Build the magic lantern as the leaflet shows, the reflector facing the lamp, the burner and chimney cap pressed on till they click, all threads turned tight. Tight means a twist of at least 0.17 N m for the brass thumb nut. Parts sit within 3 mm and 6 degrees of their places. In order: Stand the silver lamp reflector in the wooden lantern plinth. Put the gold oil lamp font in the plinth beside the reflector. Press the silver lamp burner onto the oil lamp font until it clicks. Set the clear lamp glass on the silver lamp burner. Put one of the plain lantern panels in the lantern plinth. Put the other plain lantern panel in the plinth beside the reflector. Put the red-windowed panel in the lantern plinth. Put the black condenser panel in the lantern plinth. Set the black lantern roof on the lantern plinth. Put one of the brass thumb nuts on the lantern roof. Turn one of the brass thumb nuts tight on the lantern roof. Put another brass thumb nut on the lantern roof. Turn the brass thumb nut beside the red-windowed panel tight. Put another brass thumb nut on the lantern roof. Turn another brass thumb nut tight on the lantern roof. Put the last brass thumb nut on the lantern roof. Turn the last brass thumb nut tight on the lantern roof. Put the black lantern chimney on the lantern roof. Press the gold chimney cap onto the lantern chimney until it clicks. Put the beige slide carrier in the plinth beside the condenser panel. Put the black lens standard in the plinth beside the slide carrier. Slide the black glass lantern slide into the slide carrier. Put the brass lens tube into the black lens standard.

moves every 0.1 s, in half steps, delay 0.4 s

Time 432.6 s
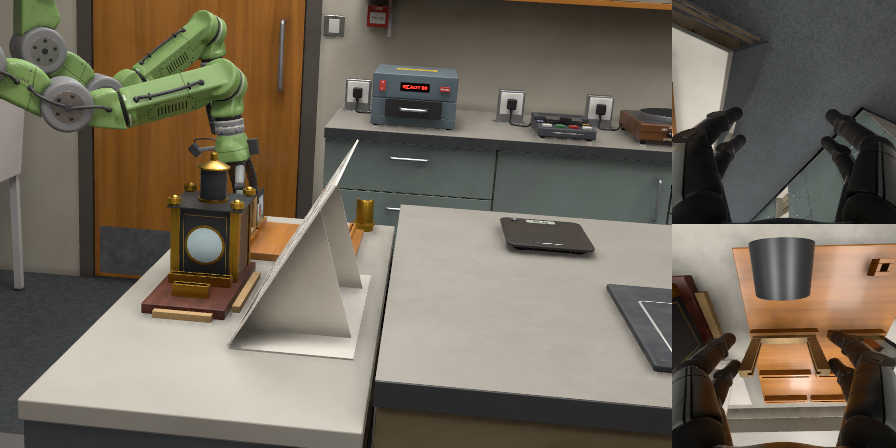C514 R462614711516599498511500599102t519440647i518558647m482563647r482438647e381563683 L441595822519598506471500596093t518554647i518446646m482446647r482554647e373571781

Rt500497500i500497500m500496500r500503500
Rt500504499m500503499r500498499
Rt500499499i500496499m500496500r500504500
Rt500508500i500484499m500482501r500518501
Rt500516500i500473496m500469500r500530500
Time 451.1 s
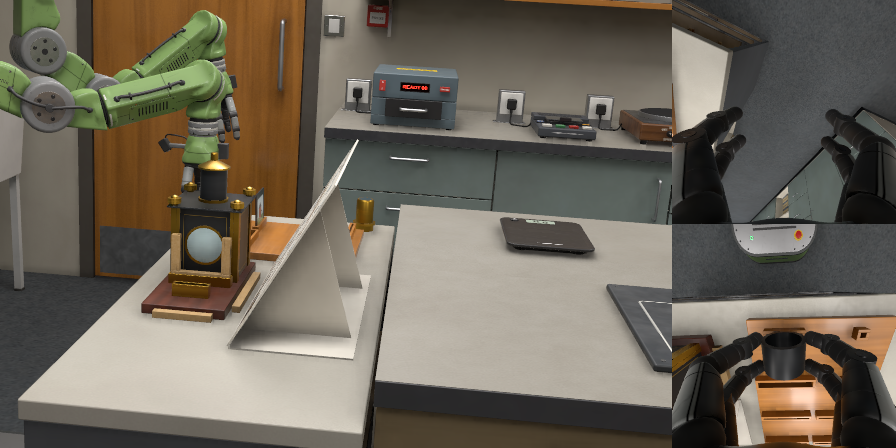C514 R442616713500600500512500599045t519470646i518530646m482530646r482470646e372564681 L441595822519598506471500596093t518554647i518446646m482446647r482554647e373571781

R499488499
R499478499
R499466499
R499452496500498500500
R507432484500494500500e511462497 Le501502501
R518418468500488500500e520448494 Le501504501
R533412451500484500500
R545412435500478500500
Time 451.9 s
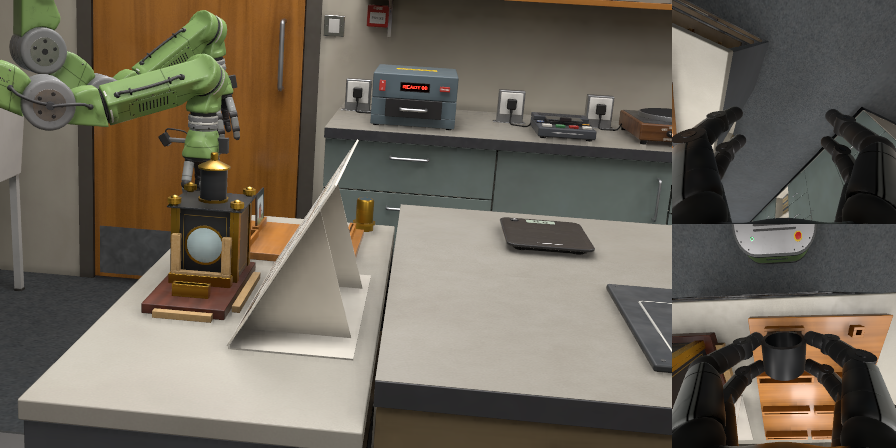C514 R442611713500600500511500599045t519470646i518530646m482530646r482470646e372561682 L441595822519598506471500596093t518554647i518446646m482446647r482554647e373571781

R553416425500472500500
R555424417499466501500
R557432412499460501500
R558436408499454499500
R554446404499448499500
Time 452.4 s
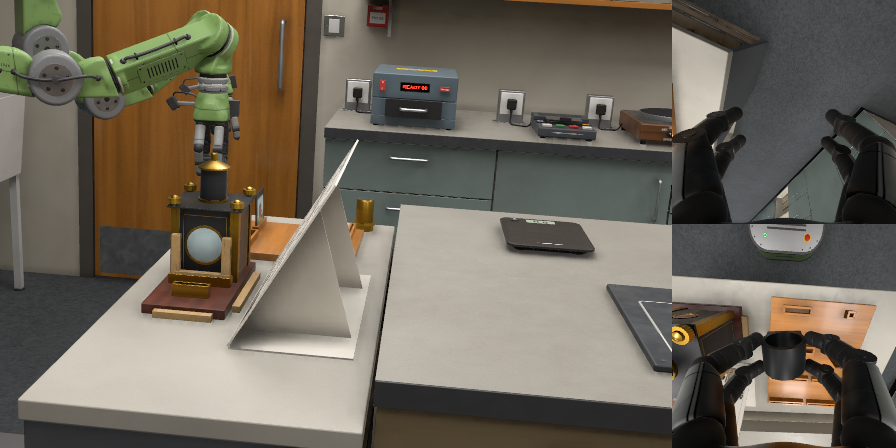C514 R450589701500600500496500600045t519470646i518530646m482530646r482470646e380545678 L441595822519598506471500596093t518554647i518446646m482446647r482554647e373572782

R550454397499444499500
R543464390501442499500
R531476384500440497500e533478451
R510494380499440499500e517504449
R489512381499444499500e499514448
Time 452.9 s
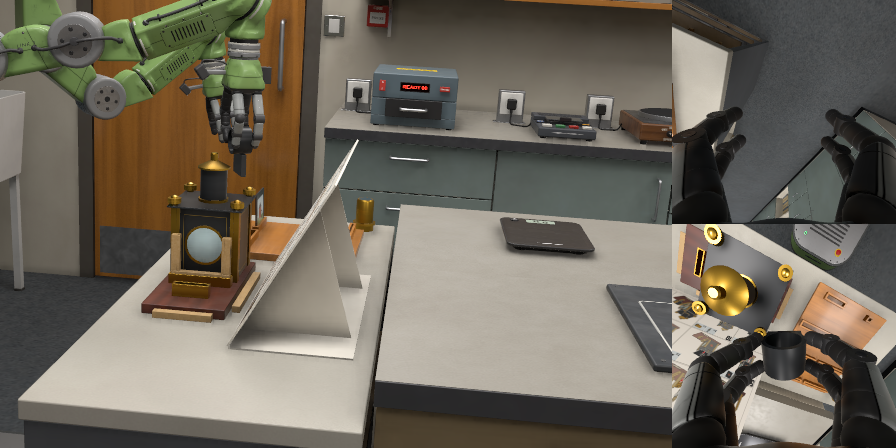C514 R468571674499600500449500586045t519470646i518530646m482530646r482470646e393527669 L441595822519598506471500596093t518554647i518446646m482446647r482554647e373572782

R466530390499448499500
R448546399499452499500
R437560416499458499500
R434572431500464500500
R438586443500472500500
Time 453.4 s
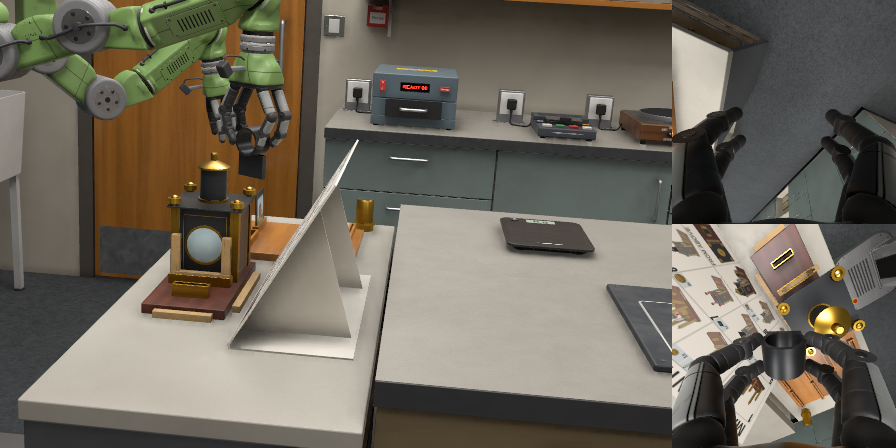C514 R471571645500600500414499552045t519470646i518530646m482530646r482470646e395527654 L441595822519598506471500596093t518554647i518446646m482446647r482554647e373572782

R446592457499478501500
R460586474499484501500
R475572486500488500500
R487552493499492499500
R494532497499496499500
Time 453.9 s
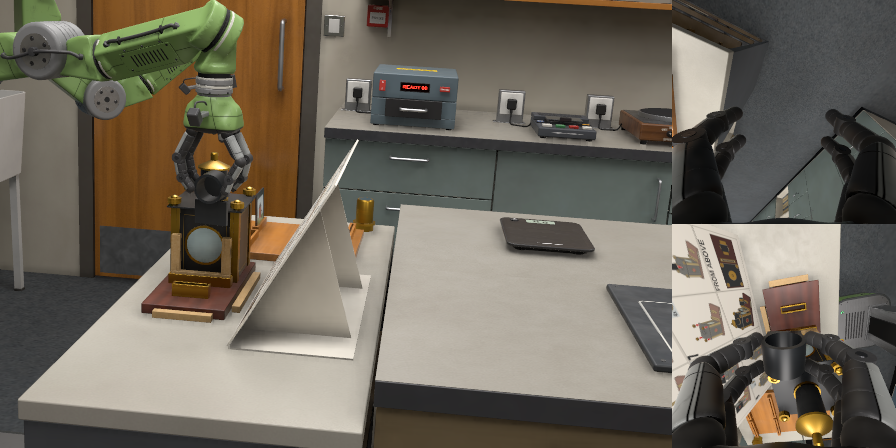C514 R453593623500600500402500517045t519470646i518530646m482530646r482470646e381540649 L441594822519598506471500596093t518554647i518446646m482446647r482554647e373572782

R496514501
hold
hold
hold
hold
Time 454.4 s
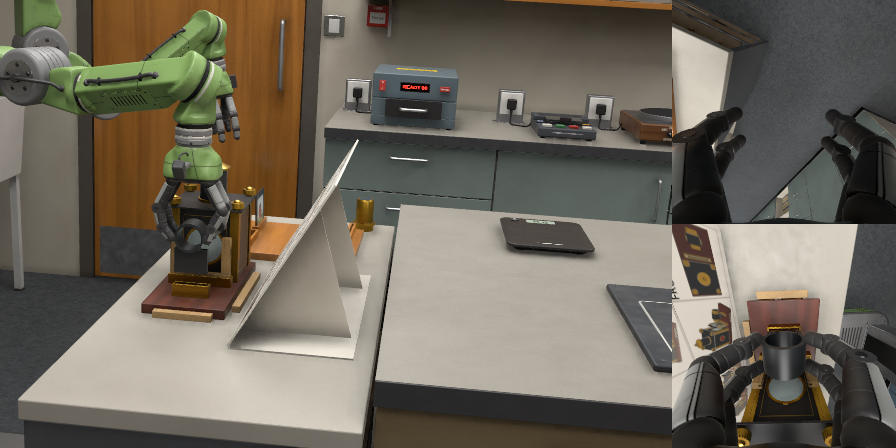C514 R450606621500600500401500511045t519470646i518530646m482530646r482470646e378547649 L441594822519598506471500596093t518554647i518446646m482446647r482554647e373572782

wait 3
R499504501500498500500
R499510504499498499500
R500514503499498499500
R499512501499498499500
R499506501
hold
